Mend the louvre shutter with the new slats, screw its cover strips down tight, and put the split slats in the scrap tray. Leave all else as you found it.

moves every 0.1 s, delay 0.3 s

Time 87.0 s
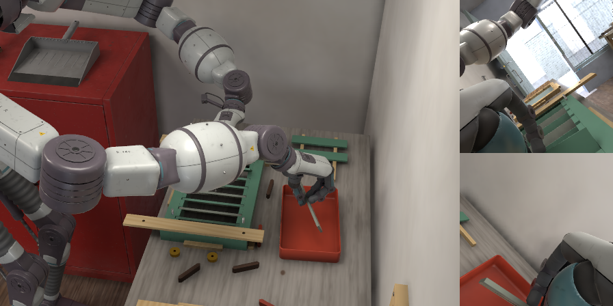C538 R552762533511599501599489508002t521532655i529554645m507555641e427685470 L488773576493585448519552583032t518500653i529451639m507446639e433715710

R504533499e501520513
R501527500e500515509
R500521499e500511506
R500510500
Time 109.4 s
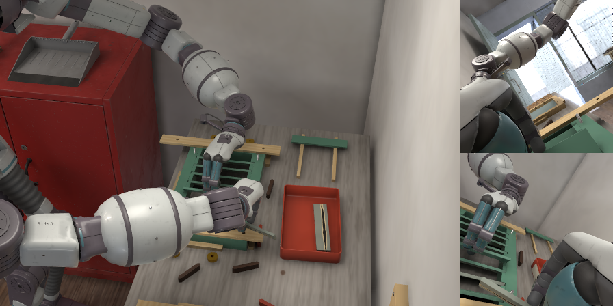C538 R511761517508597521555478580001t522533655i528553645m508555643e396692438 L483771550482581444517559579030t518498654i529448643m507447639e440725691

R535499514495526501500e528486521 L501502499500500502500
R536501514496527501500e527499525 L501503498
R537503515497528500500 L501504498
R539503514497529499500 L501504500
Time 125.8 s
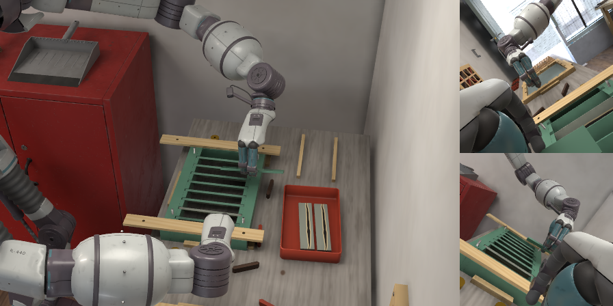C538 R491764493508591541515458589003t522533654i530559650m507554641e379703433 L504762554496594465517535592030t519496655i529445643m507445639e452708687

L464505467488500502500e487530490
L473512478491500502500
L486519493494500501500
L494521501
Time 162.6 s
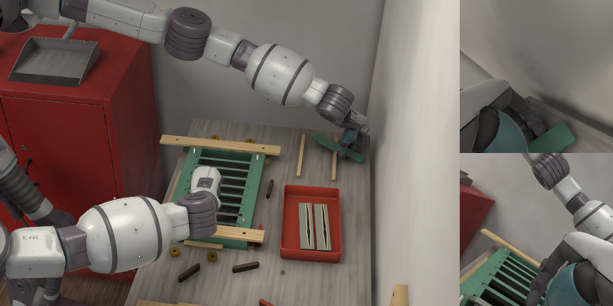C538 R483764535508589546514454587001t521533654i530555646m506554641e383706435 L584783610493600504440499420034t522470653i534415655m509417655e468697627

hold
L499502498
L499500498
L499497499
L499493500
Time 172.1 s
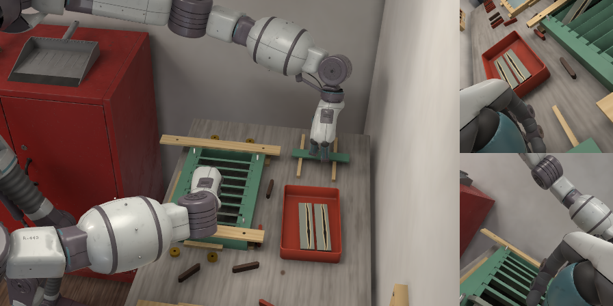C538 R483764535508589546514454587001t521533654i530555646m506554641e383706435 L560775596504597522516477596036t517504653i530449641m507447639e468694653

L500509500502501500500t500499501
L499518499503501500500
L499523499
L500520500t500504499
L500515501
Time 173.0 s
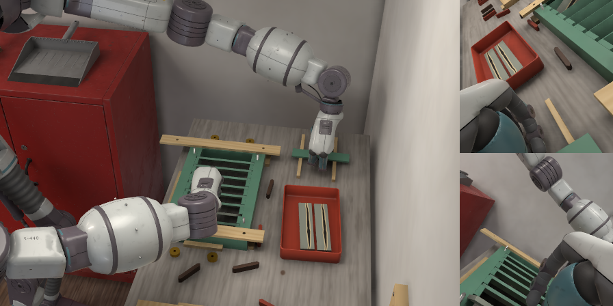C538 R483764535508589546514454587001t521533654i530555646m506554641e383706435 L560784596504597525517475595038t516506653i530450640m507447638e467698647

hold
hold
hold
hold
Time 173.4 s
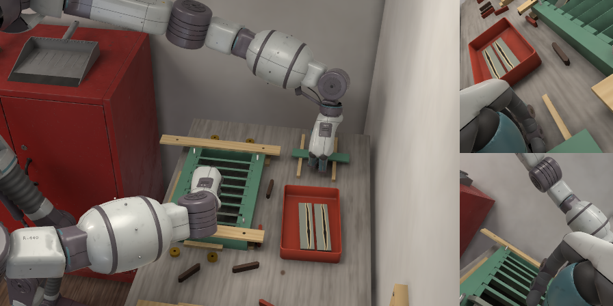C538 R483764535508589546514454587001t521533654i530555646m506554641e383706435 L560786597504597525517475595038t516506653i530450640m507447638e467699646

Lt501493501
Lt502486502
Lt502486502
Lt502486501
Lt502486501i499503499
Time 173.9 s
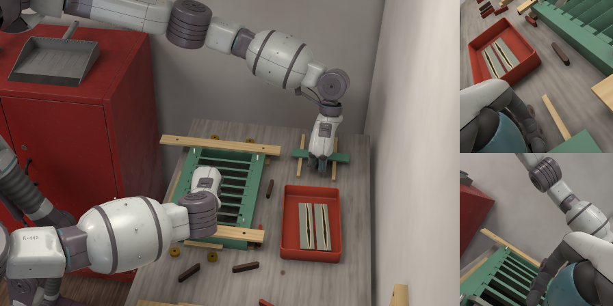C538 R483764535508589546514454587001t521533654i530555646m506554641e383706435 L560786597504597525517475595033t517502653i530449641m507447638e467699646

L500501500i499503499m500501499
Lm500502498
Li501503499m500503498
Lm500504498
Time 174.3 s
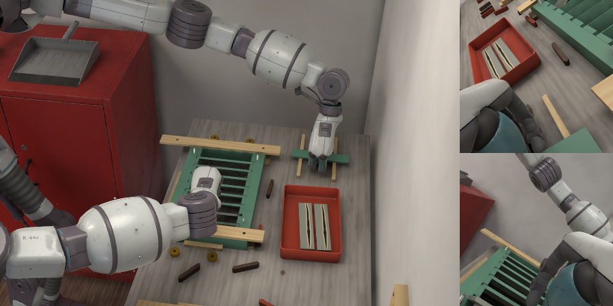C538 R483764535508589546514454587001t521533654i530555646m506554641e383706435 L560786597504597525517475595030t517498654i529448642m507447639e467699646

hold
hold
hold
L500499500
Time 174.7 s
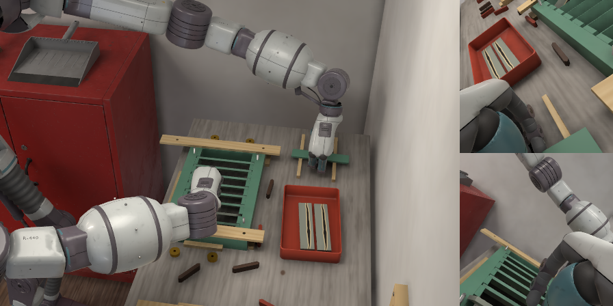C538 R483764535508589546514454587001t521533654i530555646m506554641e383706435 L560786597504597525517475595030t518498654i530448642m507447639e467699646

L500498500
L500495500m500500499
L500493500
L500491501m500501498
L500490501
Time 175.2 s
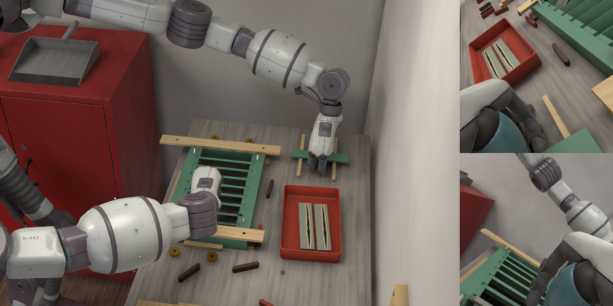C538 R483764535508589546514454587001t521533654i530555646m506554641e383706435 L560785597504597525517475595030t518498654i531447643m507447639e467699647

L500488500m500504497e502491507
L500486500m500505497e502490507
L500483500
L500482500
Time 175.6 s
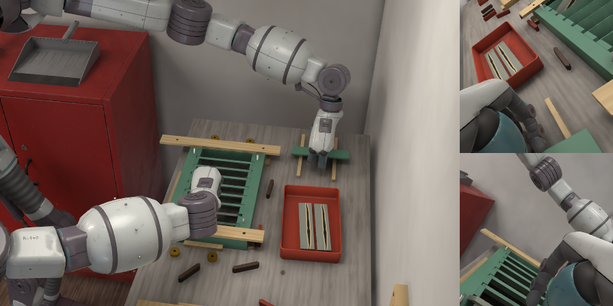C538 R483764535508589546514454587001t521533654i530555646m506554641e383706435 L560781597504597525517475595030t518497654i531447643m507446639e468696649

L500482500
L501483500
L501488500
hold
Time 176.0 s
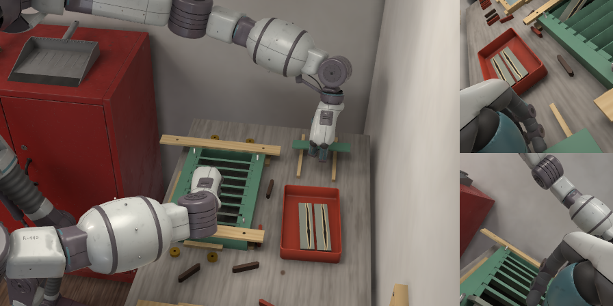C538 R483764535508589546514454587001t521533654i530555646m506554641e383706435 L560774597504597525517475595030t518497654i531447643m507447639e468693652

hold
hold
hold
R502500490 L494492496498500500500
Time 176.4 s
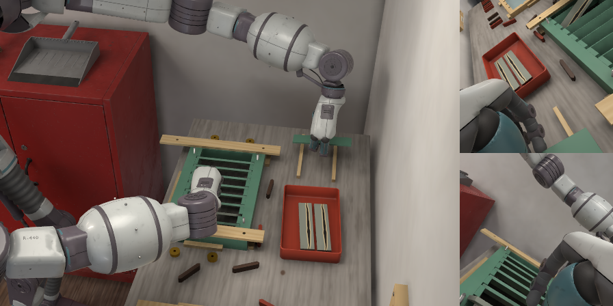C538 R483764535508589546514454587001t521533654i530555646m506554641e383706435 L560771597504597525517475595030t518497654i531447643m507447639e468692653

R504500479499500500500 L487486490496500501500
R506499465498500500500e495492494 L474485480492500502500e494500530
R508499456498500500500e496491494 L462491469488500503500e491507534
R511499446498500500500e496491494 L453495463486500503500e487514537
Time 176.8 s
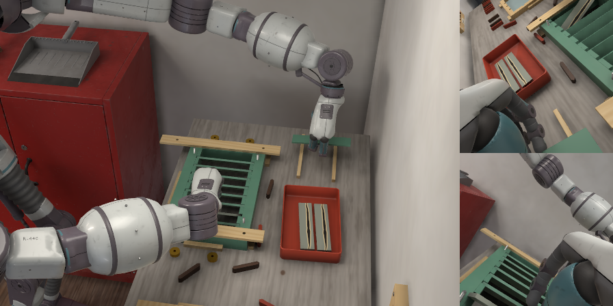C538 R484764531508589545514454588001t521533654i530555646m506554641e382706435 L558768595504597522517477596030t518497654i531447643m507447639e468691657

R511501443498500501500e497493496 L450495460484500503500e486518533
R511500445498501501500e499493497 L449495459484500504500e485519529
R510500451498500501500e501494498 L449495458483500504500e485521523
R508500462498500500500 L448496458483500504500e485523519
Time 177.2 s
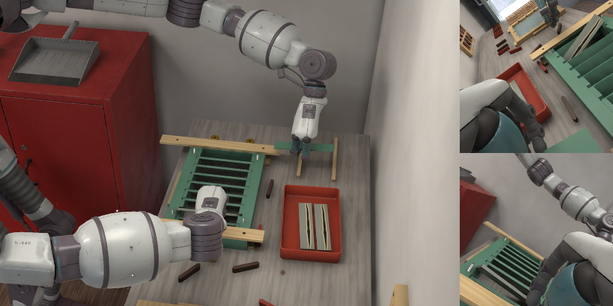C538 R488763510508590543515456589001t521533654i530555646m506554641e380702433 L541766580501600505518494598030t518497654i531447643m507447639e463695671

R506499473498500500500 L449496459483500504500e485524516
R503500487 L449495459483500504500e485525512
L449497459483500505500e485528509
L449496458483500504500e485529505
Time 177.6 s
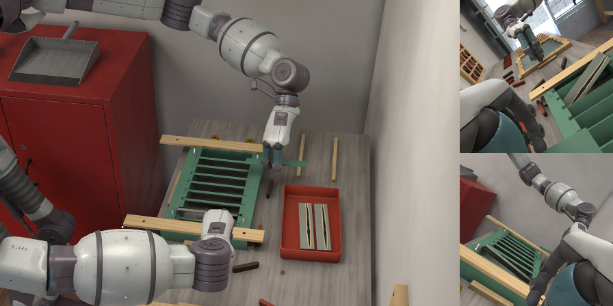C538 R491763494508591541515458589001t521533654i530555646m506554641e380700432 L520763562497599484518517597030t518497654i531447643m507447639e458703679

R500500500 L449497458483500504500e484530502
L449496458484500504500e484531499
L452498461484500504500e483533496
L460505470487500503500
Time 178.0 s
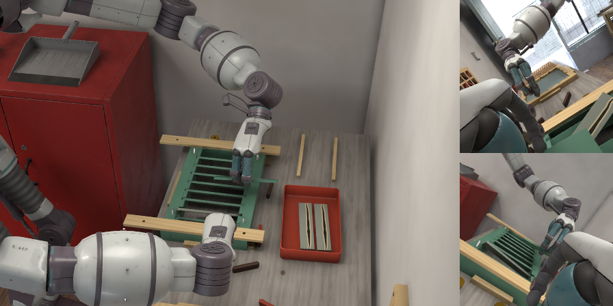C538 R491763493507591541515459590001t521534654i530555646m506554641e381700432 L500762544492592462516539591030t518497654i531447643m507447639e452714682

L470511480489500502500
L483518494
L493522502497500501500
L500514505
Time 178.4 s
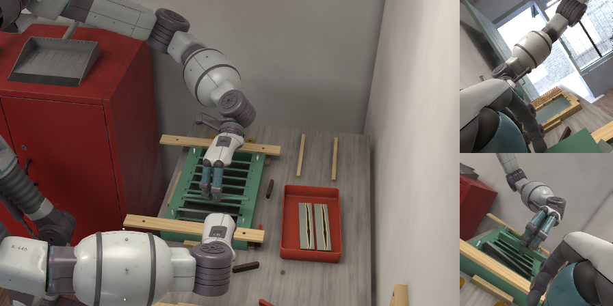C538 R491763493507591541515459590001t521534654i530555646m506554641e381700432 L483762531489584446515555582030t518497654i531447643m507447639e446726680

L499507502499500500500
hold
hold
hold
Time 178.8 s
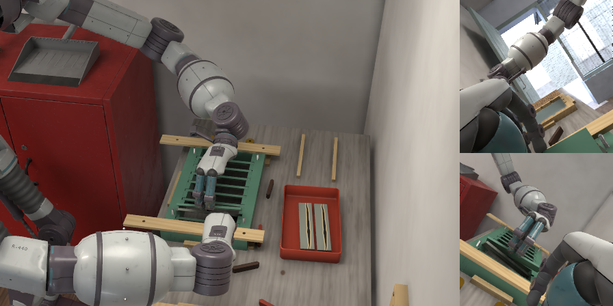C538 R491763493507591541515459590001t521533654i530555646m506554641e381700432 L481768532488582444514557581030t518497654i531447643m507447639e442731680

Rt501507499i504518508m502517511 L501493505
R500499500m502519513 L503485511e503489512
R500498500i503517507m503516510 L505481523
R500498500m502508504 L506484534
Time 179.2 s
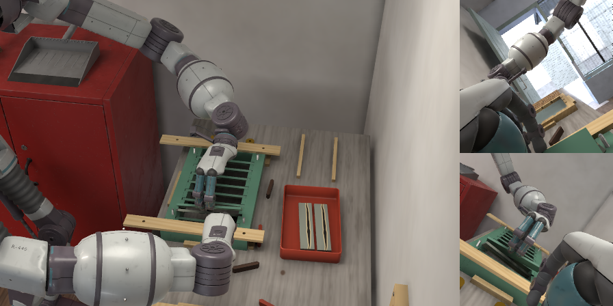C538 R491764493507591541515459590003t521535654i530558647m506557643e381700432 L481768532488582444514557581030t518497654i531447643m507447639e442731681

R500498501 L508486542
R500498501 L508488545e488488531
R500499500 L509492549e487487532
R499499501 L510495552e485488532
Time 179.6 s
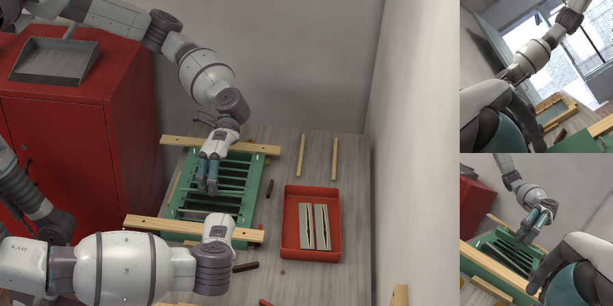C538 R491763493507591541515459590014t522540653i533574654m509574654e381700432 L483760544489582444514557581030t518497654i531447643m507447639e440726691

R497502508501498502500 L509500552e483491530
R495503518502496504500 L509501549e484492527
R491503531504493506500 L507502539e487493520
R488502541506491508500 L506502528
